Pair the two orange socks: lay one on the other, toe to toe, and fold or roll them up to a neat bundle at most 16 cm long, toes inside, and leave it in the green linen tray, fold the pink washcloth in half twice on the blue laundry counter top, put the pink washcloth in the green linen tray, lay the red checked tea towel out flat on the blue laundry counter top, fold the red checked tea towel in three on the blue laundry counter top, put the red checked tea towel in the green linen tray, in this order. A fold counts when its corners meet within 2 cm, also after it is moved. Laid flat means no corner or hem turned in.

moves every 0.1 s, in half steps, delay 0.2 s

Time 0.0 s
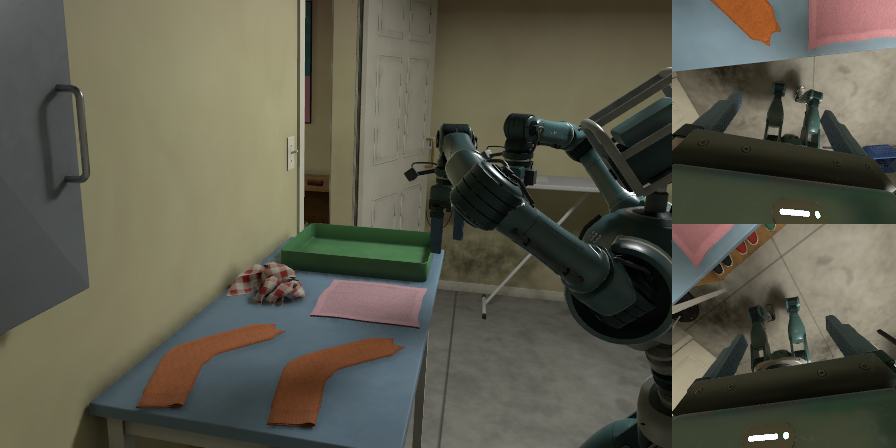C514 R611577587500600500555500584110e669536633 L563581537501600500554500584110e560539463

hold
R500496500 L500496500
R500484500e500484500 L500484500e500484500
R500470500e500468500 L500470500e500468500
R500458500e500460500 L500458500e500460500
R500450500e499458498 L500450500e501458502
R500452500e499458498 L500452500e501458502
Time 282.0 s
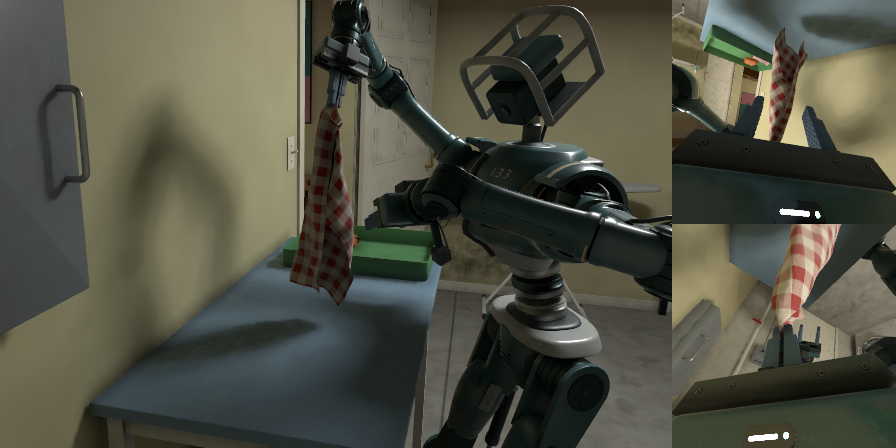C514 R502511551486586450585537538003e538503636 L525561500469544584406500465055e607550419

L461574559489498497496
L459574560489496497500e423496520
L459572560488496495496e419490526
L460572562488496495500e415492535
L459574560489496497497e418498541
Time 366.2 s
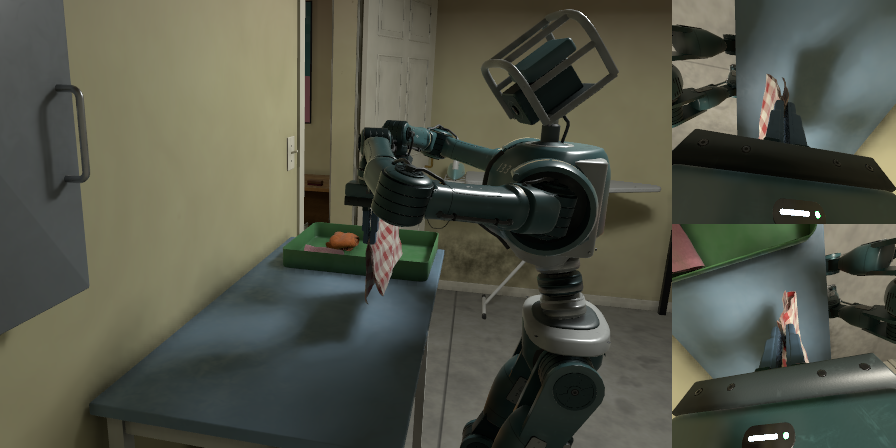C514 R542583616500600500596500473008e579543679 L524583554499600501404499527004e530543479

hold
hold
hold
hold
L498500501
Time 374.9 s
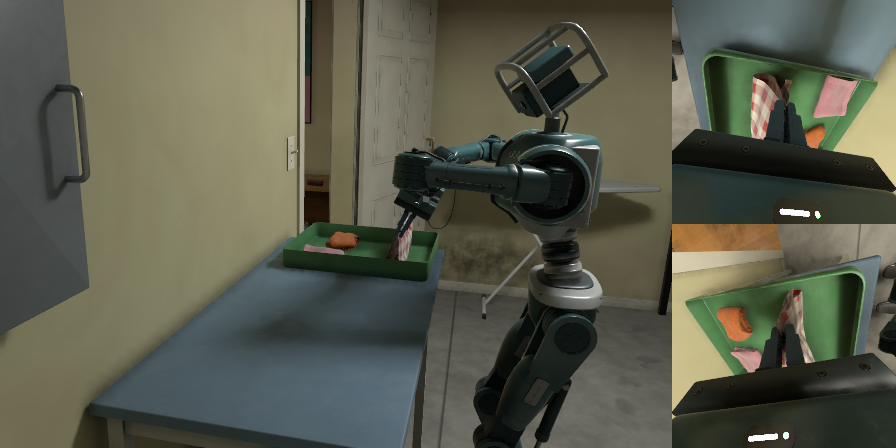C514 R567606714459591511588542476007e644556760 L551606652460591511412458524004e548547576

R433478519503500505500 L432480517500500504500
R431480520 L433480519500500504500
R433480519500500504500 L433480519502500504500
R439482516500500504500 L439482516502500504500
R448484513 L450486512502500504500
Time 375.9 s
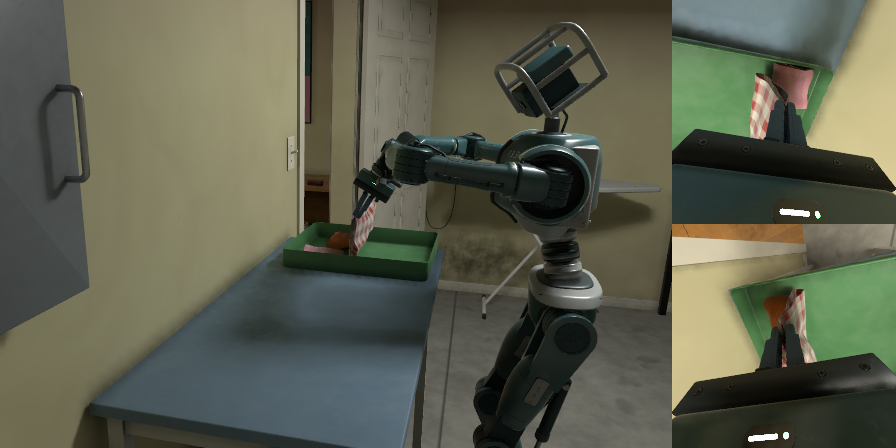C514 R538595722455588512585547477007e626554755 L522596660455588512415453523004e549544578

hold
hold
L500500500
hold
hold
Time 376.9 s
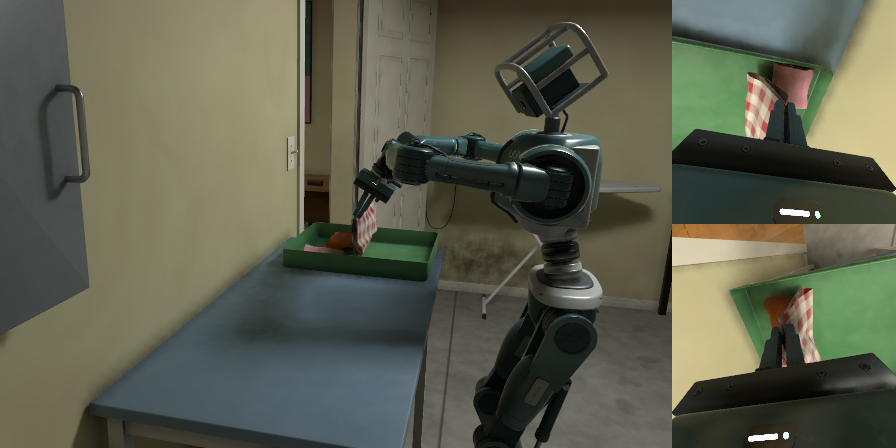C514 R538595722454588512585547477007e626554755 L522596660455588512415453523004e549544578

hold
hold
hold
hold
hold
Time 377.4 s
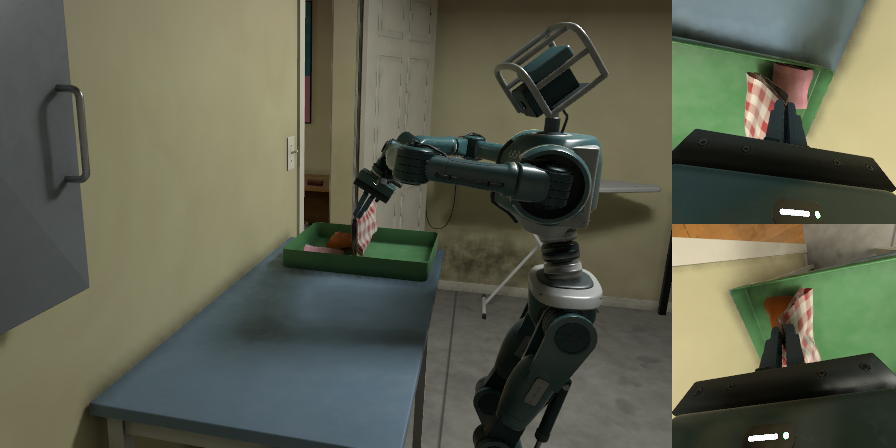C514 R538595722454588512585547477007e626554755 L522596660455588512415453523004e549544578

hold
hold
hold
hold
hold
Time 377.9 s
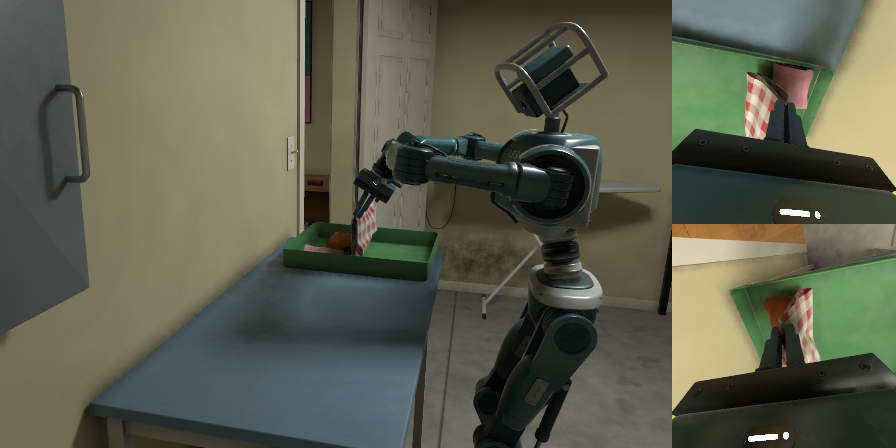C514 R538595722454588512585547477007e626554755 L522596660455588512415453523004e549544578

hold
hold
R486508503 L486508503
R472516508e481498494 L472516508
R472524508 L472524508
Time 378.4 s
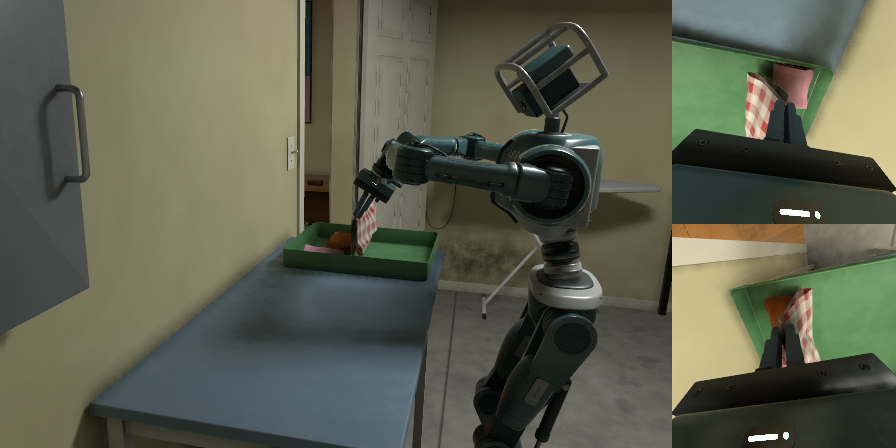C514 R538595722454588512585547477007e626554755 L522596660455588512415453523004e549544578

R480526506 L482526505
R500528500 L500528500
R516530496 L516530496
R524530494 L523530492
R529530491 L528530492
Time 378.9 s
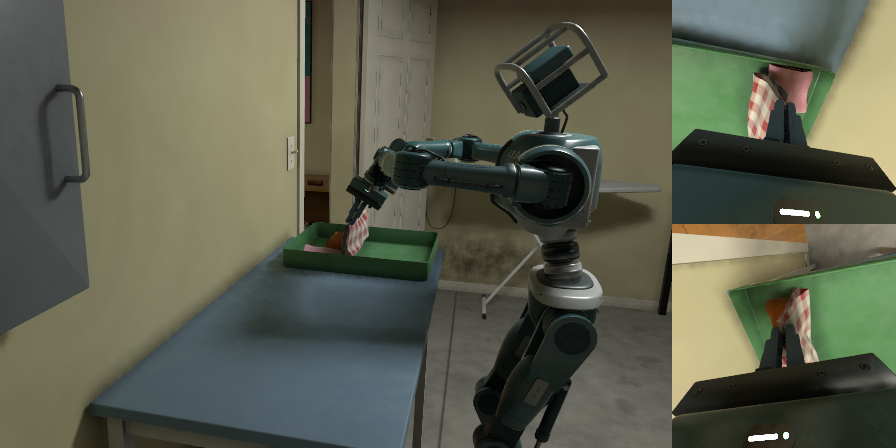C514 R533602723455588512585547477007e623556754 L517602661455588512415453523004e548548580

R534524491 L534524491
R539518489 L540518490
R545512488 L545512488
R550508488499500498500 L547508487
R552508487 L549508486
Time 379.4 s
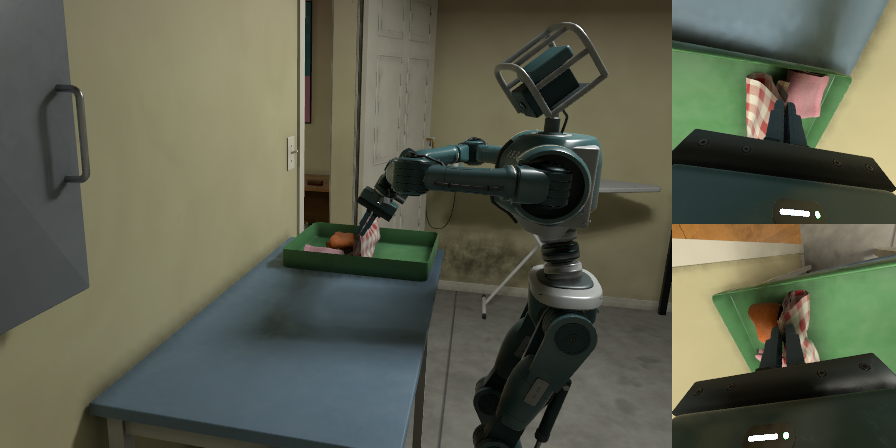C514 R542609721454588513585547477007e629558756 L525609659455588512415453523004e548551577

R551510485 L552510487
R551514485 L552512487e500500500
R552516487499500498500 L552518487499500498500e500498500
R550522488497500495500e527500504 L549524486497500495500e500508504
R545528488498500492500 L545528488498500492500
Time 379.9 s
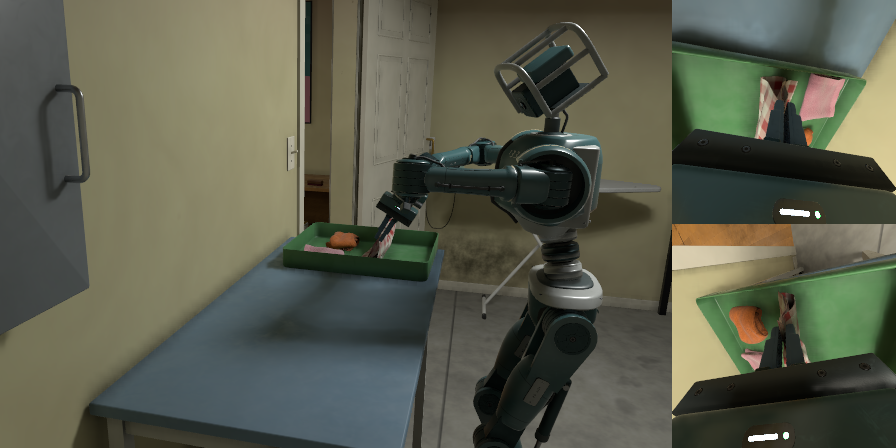C514 R556612717455588512585547477007e638559759 L539612655455588512415453523004e548551576

R539534489497500490500 L540534490497500490500
R536540490496500488500 L534538491496500488500
R529540491496500488500 L530540493496500488500
R524540494498500488500 L523542492496500488500
R518540495498500488500 L517542493498500488500
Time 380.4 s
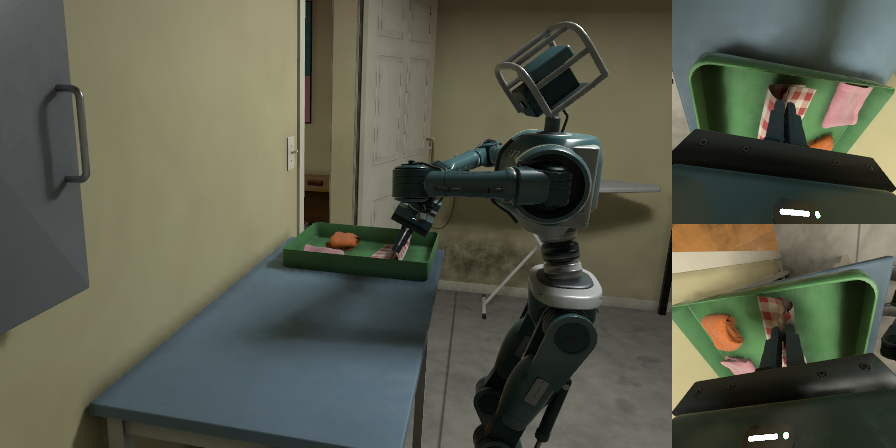C514 R568620714461592510589540476007e643560759 L551620652461592510411460524004e548556577

R512540496496500488500 L512540496498500488500
R508536498496500488500 L510536497496500488500
R506532499496500488500 L506532499496500488500
R504520498 L502520499
L500506500
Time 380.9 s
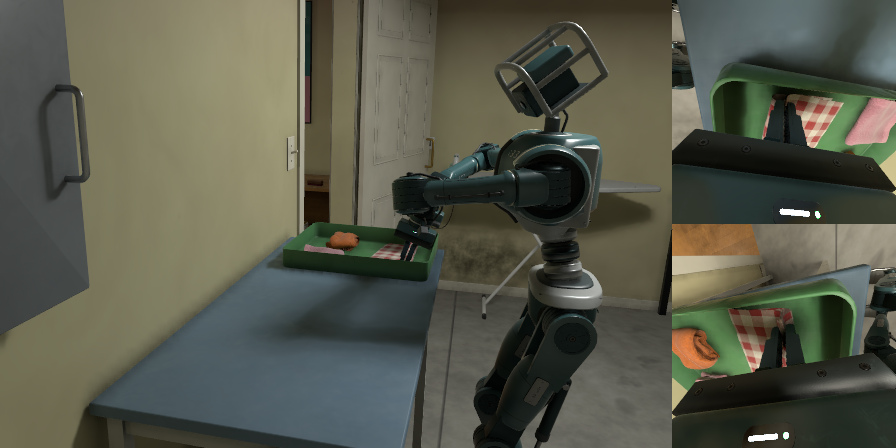C514 R573631713472596508592529475007e642563759 L556631650472596507408471525004e548562577

hold
hold
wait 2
R500498500 L502498499
hold
hold
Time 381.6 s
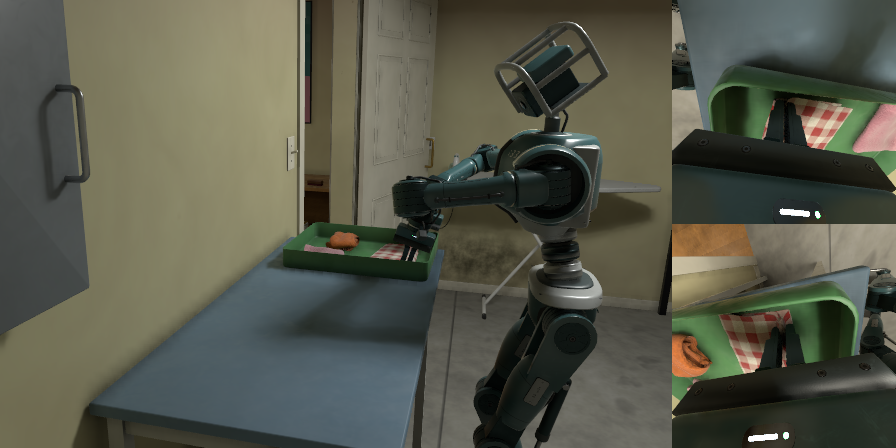C514 R573634713475597507593526475007e641564759 L557634650475597507407474525004e549564577

hold
R504500498499500494505 L504498498499500494508
R510498497497500486517 L508498498495500487520
R512498496496500484500 L510500497496500484500
R510498497496500484500 L512498496496500484500
R512498496497500486500 L512498496495500487500
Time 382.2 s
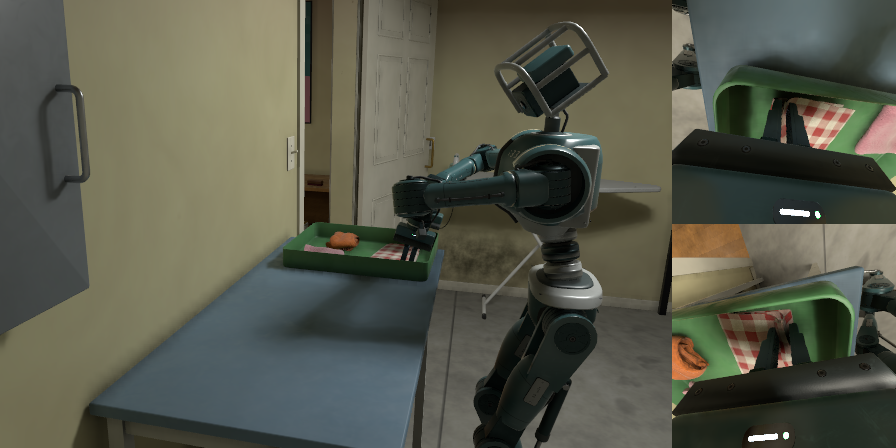C514 R574633712480598506594521475021e640563758 L558633650480598505406479525013e549564576

R512498496496500488500 L512500498496500488500
R512500498496500488500 L512500498498500488500
R512500498496500488500 L512498496498500488500
R512500496496500488500 L512500496496500488500
R510496497497500490500 L512496496497500490500
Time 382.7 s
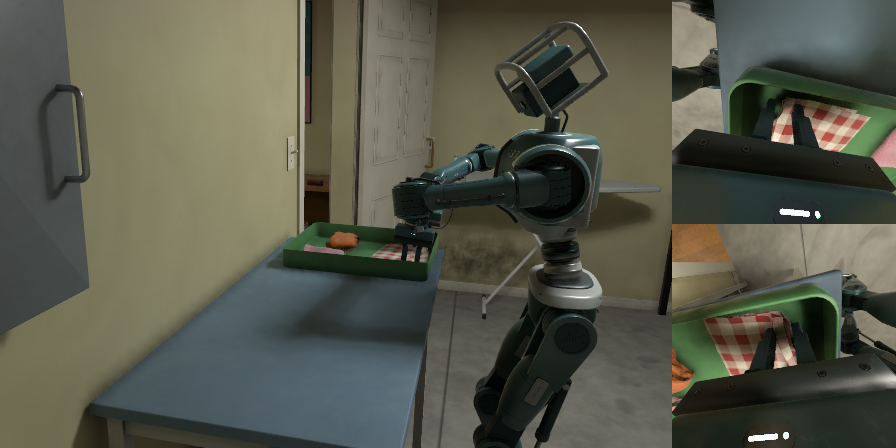C514 R578633711493600502596508474024e637563758 L561633649493600502404492526024e549565576

R506478499499500494500 L506478499499500494500
R501456502e498480501 L499456498
R491438509494500501500e512472505 L487438498506500499500
R481432519486500503503 L476432492513500495503
R471450531477500508500 L460448487521500493500
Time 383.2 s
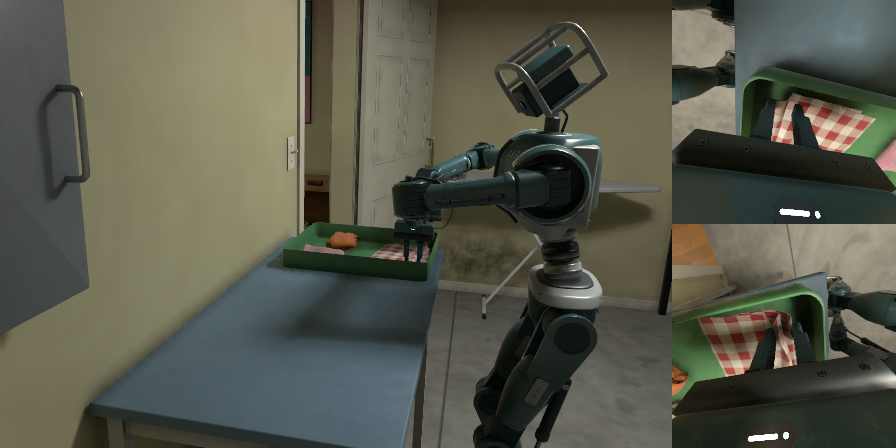C514 R579628711500600500597500474024e637561758 L563628648500600500403500526024e548563575

R463470542471500509500 L448472482529500491503
R462482544468500508500 L445484481532500492500
R462486540471500509503 L448486482530500493500
R470488534477500508500 L459488486526500493500
R479492525482500505500 L470492491518500495500
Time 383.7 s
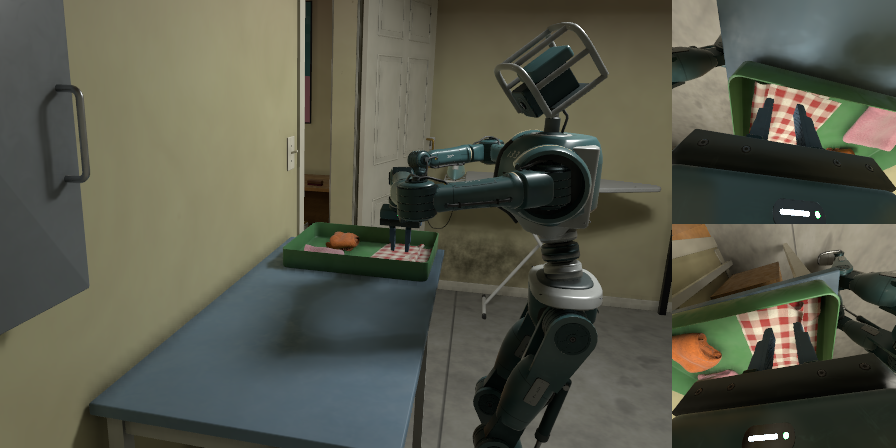C514 R572616720494597477597500474027e644558760 L552616645506597523403500526029e549562557

R490496512490500503500 L484496495508500498500
L495498498
R500500500
hold
R501500497 L503502501
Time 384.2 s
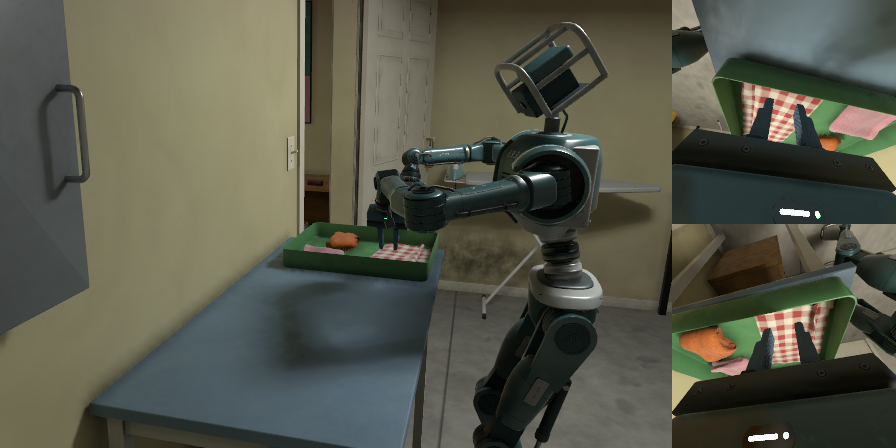C514 R567614725490593464597500474030e646558760 L545614642509593536403500526029e552564549

R506502490506502499500 L510504506495502503500
R514504479514504497500 L519504510487502505500
R522508468521504493500 L527506517480504508500
R527508461528504492500 L534508523474504511503e484474565
R530510457530506493500 L540508524472504512500e486472577
